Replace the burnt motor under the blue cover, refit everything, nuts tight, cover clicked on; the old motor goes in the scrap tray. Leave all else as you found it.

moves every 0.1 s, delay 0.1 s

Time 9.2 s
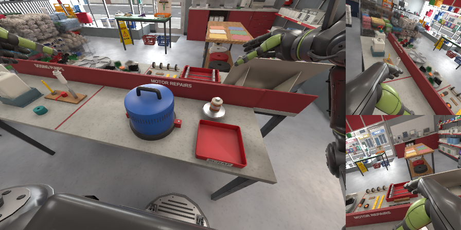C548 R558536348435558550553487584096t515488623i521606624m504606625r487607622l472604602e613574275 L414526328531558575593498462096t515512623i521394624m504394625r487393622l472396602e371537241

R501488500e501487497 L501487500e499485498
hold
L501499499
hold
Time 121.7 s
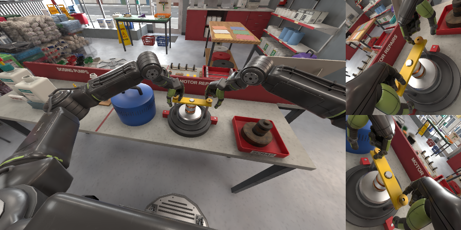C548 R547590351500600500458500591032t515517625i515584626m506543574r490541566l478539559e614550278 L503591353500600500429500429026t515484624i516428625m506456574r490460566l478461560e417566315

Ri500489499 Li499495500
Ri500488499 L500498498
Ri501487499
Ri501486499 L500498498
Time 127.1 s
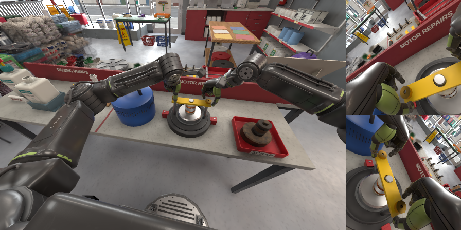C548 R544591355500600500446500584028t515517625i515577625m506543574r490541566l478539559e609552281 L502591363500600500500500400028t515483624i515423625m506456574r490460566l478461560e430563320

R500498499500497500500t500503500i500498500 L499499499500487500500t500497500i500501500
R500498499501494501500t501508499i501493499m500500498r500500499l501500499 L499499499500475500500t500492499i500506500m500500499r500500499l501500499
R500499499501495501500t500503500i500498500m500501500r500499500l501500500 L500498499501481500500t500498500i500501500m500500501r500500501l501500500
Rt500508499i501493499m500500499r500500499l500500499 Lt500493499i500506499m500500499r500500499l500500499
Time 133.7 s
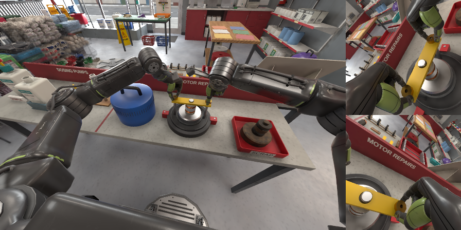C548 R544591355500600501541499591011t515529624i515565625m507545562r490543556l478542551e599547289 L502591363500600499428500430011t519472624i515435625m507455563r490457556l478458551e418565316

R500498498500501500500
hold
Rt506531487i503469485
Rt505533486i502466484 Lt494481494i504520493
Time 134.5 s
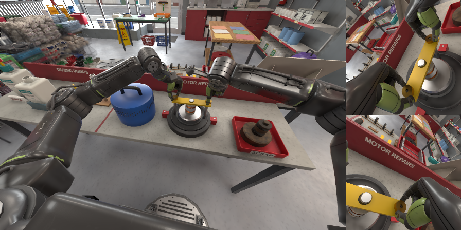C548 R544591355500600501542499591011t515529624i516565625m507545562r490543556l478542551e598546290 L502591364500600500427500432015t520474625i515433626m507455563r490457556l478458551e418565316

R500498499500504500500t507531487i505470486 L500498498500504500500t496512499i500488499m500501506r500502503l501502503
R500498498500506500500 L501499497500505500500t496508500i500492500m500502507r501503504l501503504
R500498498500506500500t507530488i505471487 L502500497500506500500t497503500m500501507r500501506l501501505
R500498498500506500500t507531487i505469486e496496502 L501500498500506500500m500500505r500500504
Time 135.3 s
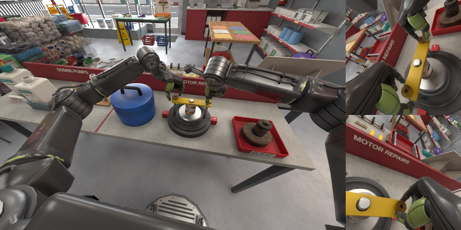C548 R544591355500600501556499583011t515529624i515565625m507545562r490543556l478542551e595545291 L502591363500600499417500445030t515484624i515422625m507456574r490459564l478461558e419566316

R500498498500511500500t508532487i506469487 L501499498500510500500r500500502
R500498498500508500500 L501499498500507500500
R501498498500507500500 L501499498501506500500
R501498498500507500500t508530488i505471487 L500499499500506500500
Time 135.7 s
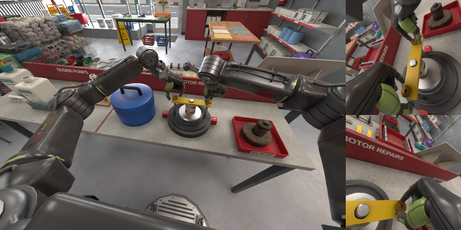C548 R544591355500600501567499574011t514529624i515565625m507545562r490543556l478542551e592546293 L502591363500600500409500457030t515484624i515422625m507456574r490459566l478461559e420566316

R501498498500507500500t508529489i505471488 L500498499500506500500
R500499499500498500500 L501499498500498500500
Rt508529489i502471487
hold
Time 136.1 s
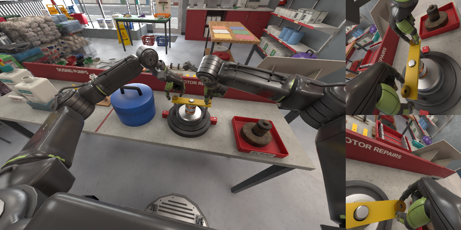C548 R544591355500600501569499573011t515529624i518565626m507545562r490543556l478542551e590546294 L502591363500600500409500459030t515484624i515422625m507456574r490459566l478461559e420566316

hold
hold
R500498498500507500500t509532487i505469487 L500498499501507500500
R500498498500514500500 L500498500501514500500
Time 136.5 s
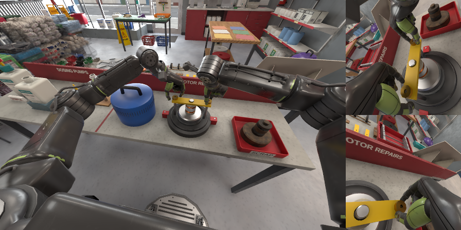C548 R544591355500600501569499572011t515528624i516565625m507545562r490543556l478542551e591546294 L502591363500600500408500460030t515484624i515422625m507456574r490459566l478461559e420566316

R499499498500517500500e485494506 L500498500500517500500
R499499498500518500500t510531487i506470487e484488505 L500498499500517500500
R500498498500518500500t510529488i505472488e483487505 L500498498500517500500
R500498498500517500500t510528489i505473489e484488504 L500499498500515500500
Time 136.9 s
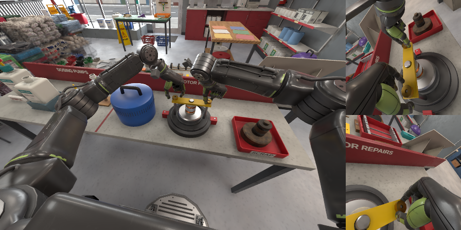C548 R544591355500600501582499557011t514529624i515565625m507545562r490543556l478542551e585543296 L502591363500600500402500480030t515484624i515422625m507456574r490459566l478461559e423566317

R499498499500511500500 L500499499500509499500
Rt511531488i503469486
Rt512532486i504468485
R500498498t513531487i504469486
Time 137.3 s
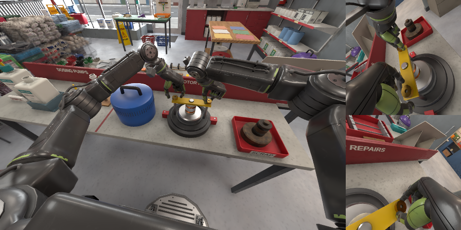C548 R544591355501600501590499543011t512529624i516565625m507545562r490543556l478542551e581540297 L502591363501600500400501495030t515484624i515422625m507456574r490459566l478461559e425567318

Rt510524492i503476491
Rt503508498i501492498 L499498498
R500497498t500499500i501501500e499494499 L499497498500500501500
Rt500497500i501503500e498492499
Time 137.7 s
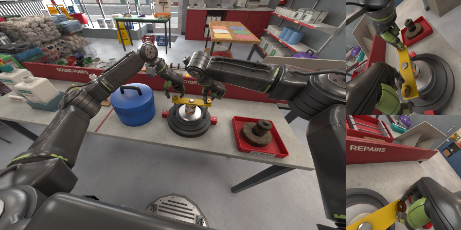C548 R544591355501600501590499543012t512528624i515565625m507545562r490543556l478542551e581540297 L502591363500600500400500495030t515484624i515422625m507456574r490459566l478461559e425567318

R500495498t500495500i500504500 L501496499
R501487499t502487500i500512500m500499505r500500503l500498504e498490498 L501489499
R501479499500499500500t502490500i499512499m500498507r500499504l500499503e499486497 L500480499
R503478497501495500500i499506499m500499508r500498507l501498506e505482493 L498477499501496499500
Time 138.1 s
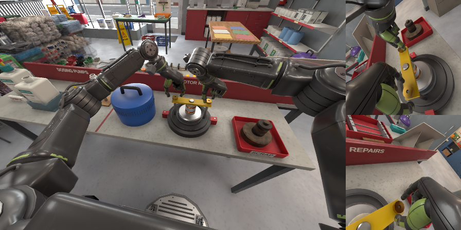C548 R544588355500600501590499543021t512522624i516572626m507545563r490543556l478541551e581536296 L502589363500600500400500495030t515484624i515422625m507456574r490459566l478461559e426565318

R506481494502490500500t501499500m500500506r500499504l501500503e512479489 L495479498501491498500
R509486491502486499500i500498500m500500505r500500504l500500503 L493483497502487497500
R509490490502483498500r500500502l500500502 L492486497502484496500
R510493490502482498500r500500502 L491490497502483496500
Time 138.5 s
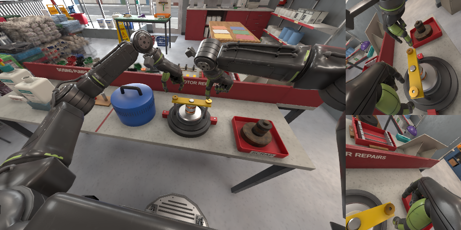C548 R546581353501600503584497555029t514516624i515578625m507544573r490541563l478540557e586529292 L500580363502600502401503484030t515484624i515422625m507456574r490459566l478461559e422562318

R510493490502481499500r500500502 L490491497502483497500
R510492490502481499500t501500500l501500501 L491490497502483497500
R510492490503482498500r500499501 L491490497502482496500
R510493490503482498500r500499501 L491490497502482496500
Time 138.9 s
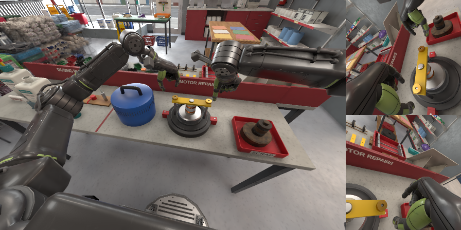C548 R551577349502600508563493578029t515516624i515577625m507543574r490541565l479540559e597528286 L496576362507600507411509456030t515484624i515422625m507456574r490459566l478461559e414562314

R510493490502482499500l500499501 L490490497502483496500
R510492490502482499500 L491489497502483497500e486493493
R510493490502482499500 L491490497502483497500e489494494
R510493490503481499500 L491490497502483497500e491496495
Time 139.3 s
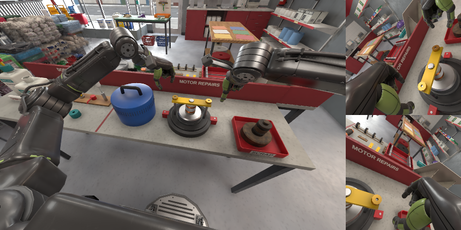C548 R554575346502599511542489590029t515516624i515577625m507543574r490540566l479539560e608529277 L492572362510599511424515437030t515484624i515422625m507456574r490459566l478461559e407560311

R510492490503481498500 L492491497502484497500
R510493490502482498500 L493493497501488498500
R509492491502484499500 L495493498501492498500
R507495493502487499500 L497497499501495499500
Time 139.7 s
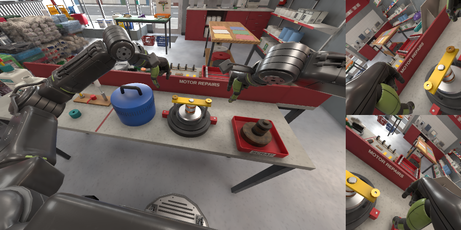C548 R559572342501599516513484598029t515516624i515577625m507543574r490540566l478539560e618531268 L488568361512598517441520422030t515484624i515422625m507456574r490459566l478461559e404559309

R505496495501490499500
R503497497500495500500
R501498498 L500499499
hold
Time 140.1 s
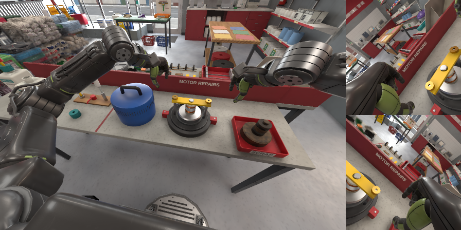C548 R561570341500599517501483599029t515516624i515577625m507543574r490540566l478539560e622533262 L488568361512598518444521420030t515484624i515422625m507456574r490459566l478461559e403559309

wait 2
Lt499503501i501496501m499500504r500501501
Lt499511501i502487501m499496522r500504511l501502505
Lt500521500i504479500m498474543r498489540l501500526
Lt500523498i505480498m498449544r497458553l497476546
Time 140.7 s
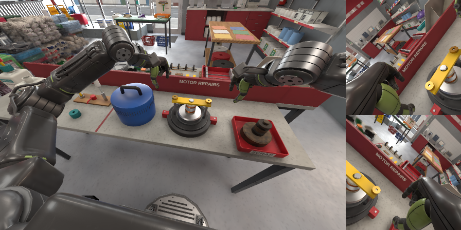C548 R561571340500599517501483599029t515516624i515577625m507543574r490540566l478539560e622533262 L488568361512598518444521420041t515491625i516413627m506455589r490463574l479462563e404559309

Lt500517498i504485498m499445527r497432540l492441538
Lr499451516l492438515
Lm500483500r501475500l496462498
Lr500490498l500487495
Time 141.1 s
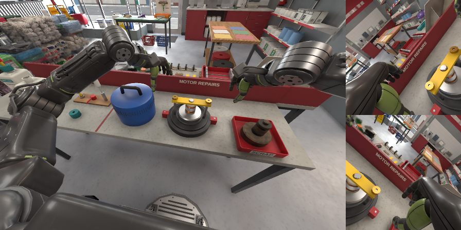C548 R561571340500599517501483599029t515516624i515577625m507543574r490540566l478539560e622533262 L488568361512598518444521420096t515512623i521394624m504398626r487401623l472405606e404559309

Ll501496498
R504499497501499500500 L497499500t500490501i500515501m500511500r500509499l501505502
R512497493502499500500 L492499501500499500500t500489501i500516501r500511500
R514496492 L487500502501497499500t500486501i500513500m500512500r500511500l500505503
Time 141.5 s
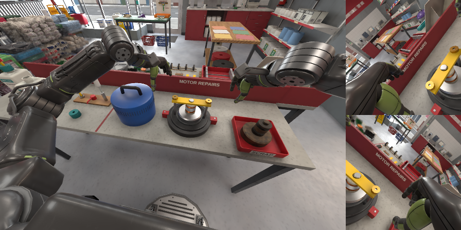C548 R562571340500598518500482598029t515516624i515577625m507543574r490540566l478539560e623534261 L487568361512598518444521420089t515506624i521404626m504401626r488401622l472401605e403559309

R508497494502500500500 L481500503502495499500t500488500i500511500m500512500r500512500l500509504
R505498496 L475500505502494499500t500488500i500513500m500512500r500511500l500520503
R511497494502499500500 L470501507502494499500t500488500i500512500m500512500r500511500l500510502
R517495490503499500500 L468502507503493499500t500489500i500511500m500512500r500512500l500510499
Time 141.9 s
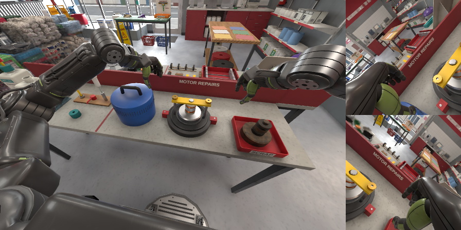C548 R566570338500598520500480598029t515516624i515577625m507543574r490540566l478539560e625536256 L478568364512597521450524417058t515491624i521420625m504416626r488415622l473418610e398559305

R521495488503499500500 L467500507503493499500t500490500i500505500m500511500r500511500l500502499
R521495488503499500500 L467500507503493499500t500492500i500504500m500505500r500505500l500504500
R520495489503499500500 L468501508503493499500t500497500m500504500r500504500l500504500
R519495490503500500500e508505476 L468502508503492499500t500501500i500501500m500501500l500504500
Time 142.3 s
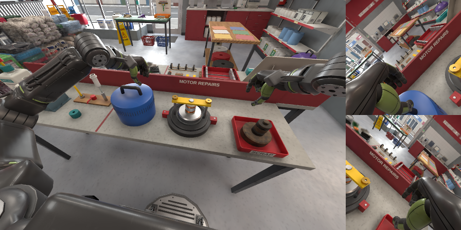C548 R575568334499597525498475597029t515516624i515577625m507543574r490540566l478539560e630539247 L464569367511596526460528413037t515479625i521428625m504427626r488426622l472422609e390560298

R520496490503500500500 L468501507503492498500t501496499i500503499m500503499
R518496490503499500500 L469501506502493498500t500498500i500501500m500501500
R514497492 L473500506502494499500t500495500i500502500m500502500
R510497494501500500500 L478500505502495500500t500501500i500499500m500499500
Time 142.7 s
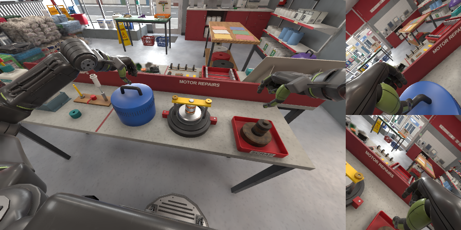C548 R583567330499596529498471596029t515516624i515577625m507543574r490540566l478539560e633542237 L450570371510595531470532410033t515477624i521430625m504429625r488428622l472426609e384561290

R509497495502500500500 L484500504502496500500t500501500i500499500
R507498495 L489500502m500499500
R504499497
hold
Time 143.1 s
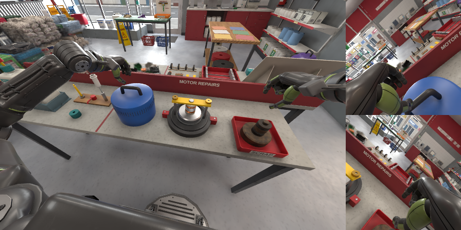C548 R586566328499595531497469595029t515516624i515577625m507543574r490540566l478539560e634544232 L444571373509594533474534410034t515478624i521429625m504428625r488429622l472426609e381560286

R500499499
hold
L501502499500499499500
L501510500
L501519501500498500500
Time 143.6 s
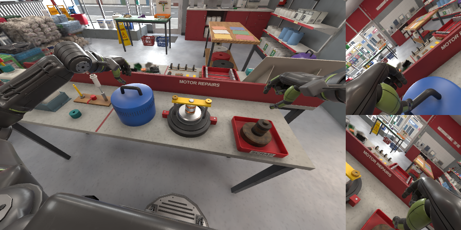C548 R586566328499595531497469595029t515516624i515577625m507543574r490540566l478539560e634545232 L444572373509594533475535409034t515478624i521429625m504429625r488429622l472426609e381561286

L502525502500497500500e499503498
L502526502
L501523502500499500500
R500499499 L500520502500499500500
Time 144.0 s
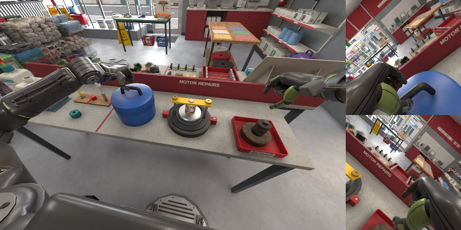C548 R586566328499595531497469595029t515516624i515577625m507543574r490540566l478539560e634545232 L445583374508594533478534409034t515478624i521429625m504429625r488429622l472426609e381562285

L500517502
L500512501
L500505500
hold
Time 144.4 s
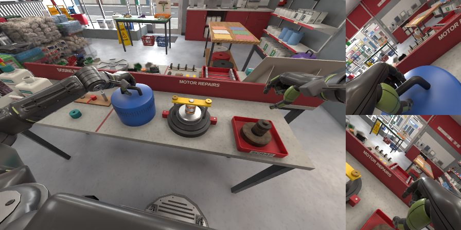C548 R586566328499595531497469595029t515516624i515577625m507543574r490540566l478539560e634545232 L445590375508594533478534409034t515478624i521429625m504429625r488429622l472426609e381565285

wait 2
L500499499
Lt500495500i500504500m500505500r500506500l500505500
hold
Li500504500m500505500r500506500l500505500
Lt500496500i500504500m500505500r500506500l500505500
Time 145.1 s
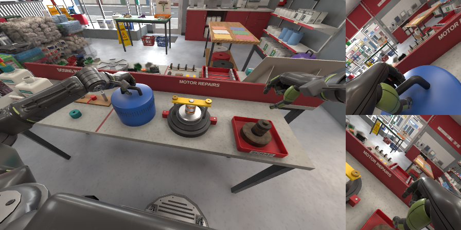C548 R586566328499595531497469595029t515516624i515577625m507543574r490540566l478539560e634545232 L445590375508594533478534409027t515474624i521432625m504432625r488433622l472430609e381565285

Lt500496500i500504500m500505500r500506500l500505500
Lt500496500i500504500m500505500r500506500l500505500
Lt500496500i500504500m500505500r500506500l500505500
Lt500496500i500504500m500505500r500506500l500505500
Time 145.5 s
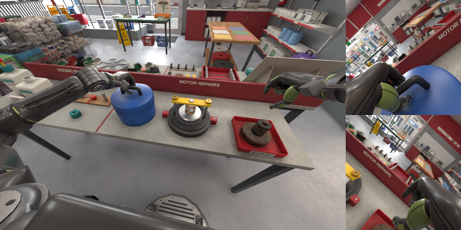C548 R586566328499595531497469595029t515516624i515577625m507543574r490540566l478539560e634545232 L445590375508594533478534409016t515469624i521437625m504439625r488441622l472436609e381565285

Lt500496500i500504500m500505500r500506500l501505500
Lt500496500i500505500m500505500r500505499l501505500
Lt500496500i500505500m500505500l500505500
Lt500496500i500505500m500505500l500505500
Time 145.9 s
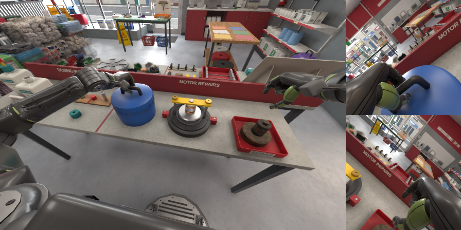C548 R586566328499595531497469595029t515516624i515577625m507543574r490540566l478539560e634545232 L445590375508594533478534409007t515465624i521441625m504444626r487447622l473442609e381565285

Lt500495500i500505500m500504500r500501500
Lt500495500i500505500l501500500
Lt500498499i500501499r500504500l500501500
Lt501492497i500505498m500502499
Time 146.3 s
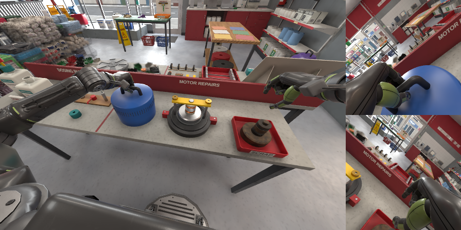C548 R586566328499595531497469595029t515516624i515577625m507543574r490540566l478539560e634545232 L445590375508594533478534409000t515462625i521445627m504450626r487449621l472445609e381565285

Lt501486494i500508496m500503498
Lt501485494i500508497m500503498l501502499
Lt501487495l501503499
hold
L500497499
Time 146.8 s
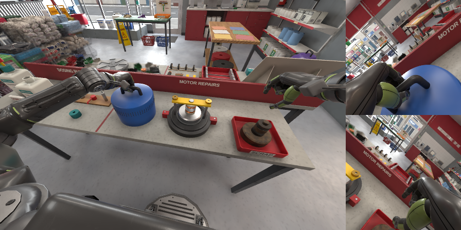C548 R586566328499595531497469595029t515516624i515577625m507543574r490540566l478539560e634544232 L445590375508594533478534409000t516458623i521447625m504452624r487453621l472446609e381565285

L500496499
Li499508497
hold
Ll501502499
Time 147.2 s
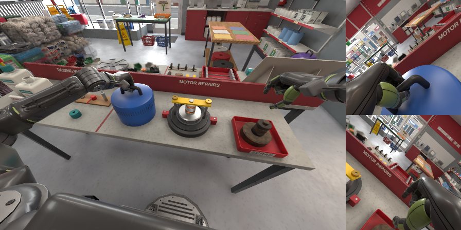C548 R586566328499595531497469595029t515516624i515577625m507543574r490540566l478539560e634544232 L445590375508594533478534409000t516458623i522447625m504452624r487453621l472446609e381565285

hold
L500496499
L500491499
L500484499
L502477499
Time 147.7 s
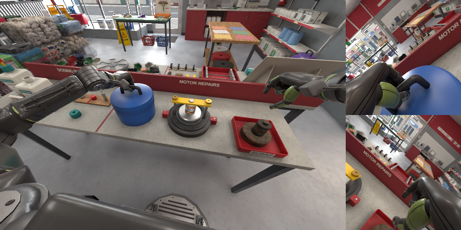C548 R586566328499595531497469595029t515516624i515577625m507543574r490540566l478539560e634545232 L445588375508594534478534409000t516458623i522447625m504452624r487453621l472447609e381564285

L503469498
L504459498
L505451498
L506447498t500489496l502501500
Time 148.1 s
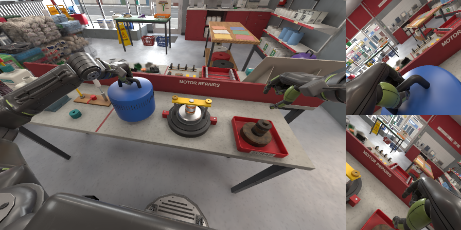C548 R586566328499595531497469595029t515516624i515577625m507543574r490540566l478539560e634544232 L446579375508594533479534409000t516458623i522447625m504452624r487453621l472447609e382562288

L508447497
L515449496e517482522
L522454495
L533462493
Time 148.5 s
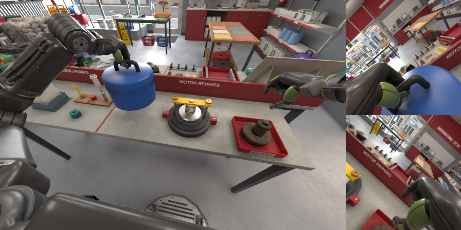C548 R586566328499595531497469595029t515516624i515577625m507543574r490540566l478539560e634545232 L450555374508594533478534409000t516458623i522447625m504452624r487453621l473446609e388556296

L542473491500501500500
L548484490
L549493490500501500500
L550498490e532490520
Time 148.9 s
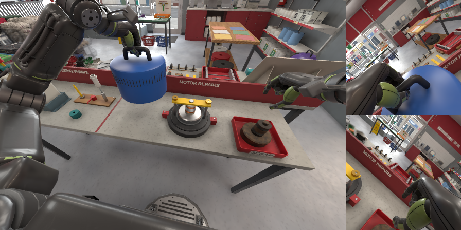C548 R586566328499595531497469595029t515516624i515577625m507543574r490540566l478539560e634545231 L464544372509594533478534409000t516458623i522447625m504452624r487453621l473446609e400550307

L550499490500501500500
L550499489
L550499489500501500500
L550500489
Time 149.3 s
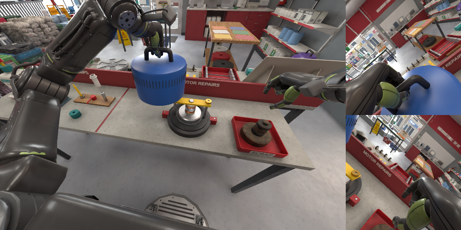C548 R586566328499595531497469595029t515516624i515577625m507543574r490540566l478539560e634545231 L489543368509594533476534409000t516458623i522447625m504452624r487453621l473446609e415546315

L548499490501502499500
L542499491
L535499492500501500500e530492505
L526500493
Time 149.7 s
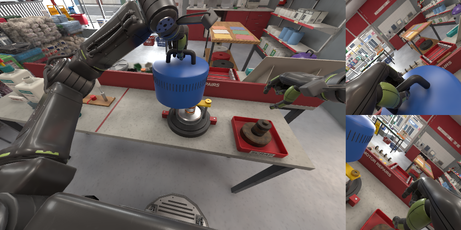C548 R586566328499595531497469595029t515516624i515577625m507543574r490540566l478539560e634545231 L510544364510594533475534410000t516458623i522447625m504452624r487453621l473446609e431544320

L519499495
L516499496
L515500496
L509499496
